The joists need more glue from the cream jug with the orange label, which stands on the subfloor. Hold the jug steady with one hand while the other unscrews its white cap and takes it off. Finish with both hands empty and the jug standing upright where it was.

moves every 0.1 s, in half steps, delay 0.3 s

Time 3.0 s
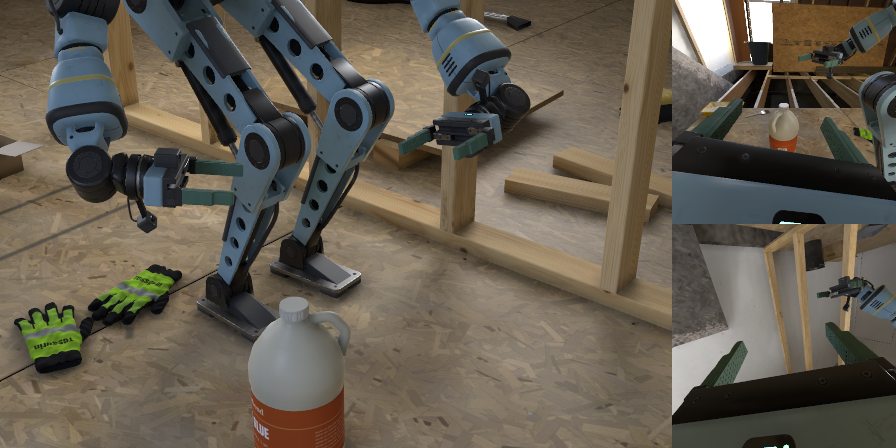C527 R460653582600507497503507600110e396594638 L535660623431506428430521569110e538604708

Re484520515 L500540500e495544504
Re484522515 L500542500e495546504
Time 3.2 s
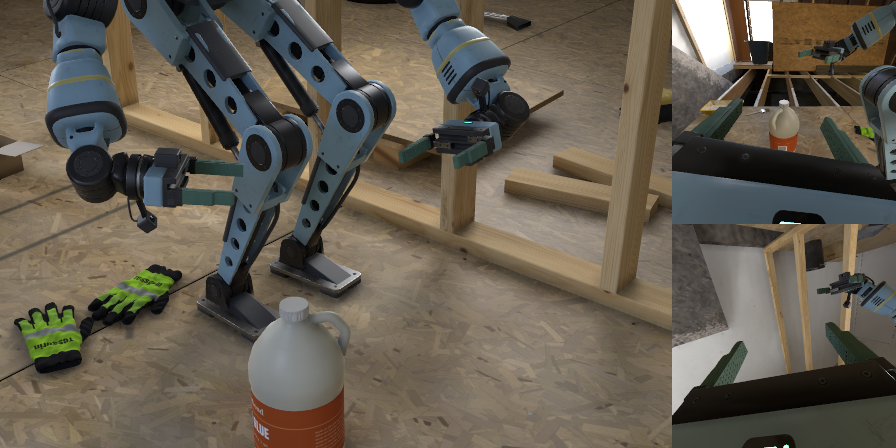C527 R460652582600507497503507600110e395596640 L535664623431506428430521568110e538609708

Re487522515 L500544500e495548504
R498498499e485520514 L500544500e495548504
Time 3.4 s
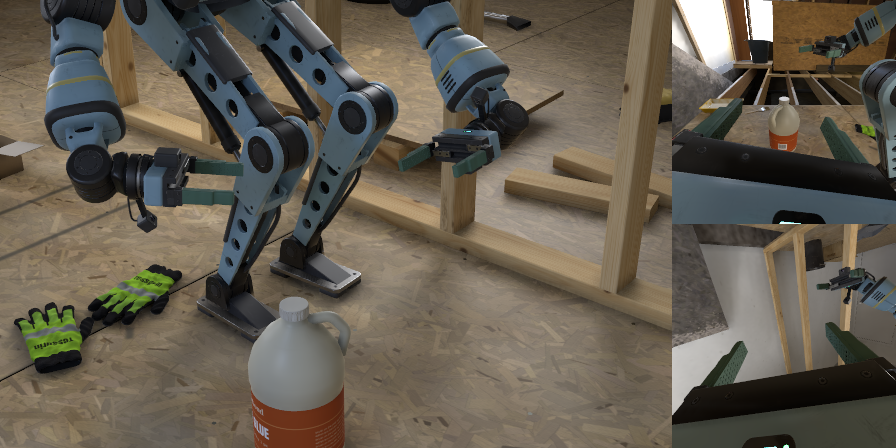C527 R460652582600507497503507600110e393598641 L535668623431506428430521568110e537613708

Re486520512 L500544500e496548502
Re486520512 L500546500502500501500e497548500
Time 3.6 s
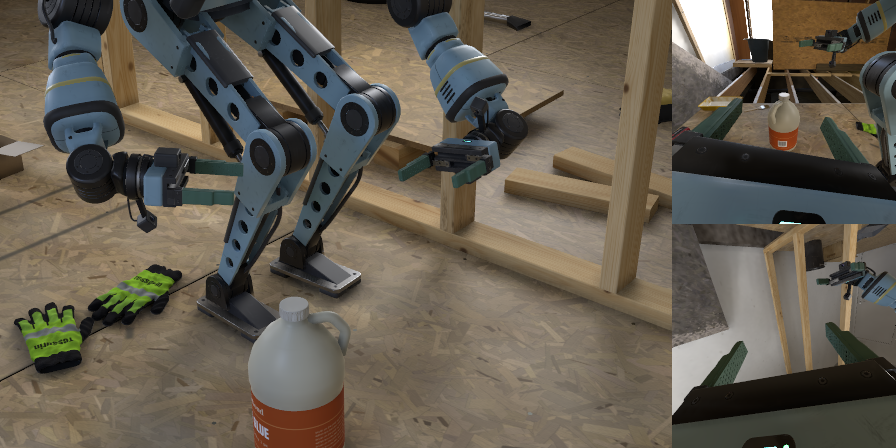C527 R460652582600507497503507600110e391601643 L535673623431506428430521568110e537619708

Re489520512 L500546500e497548500
Re489520512 L500546500e497548500
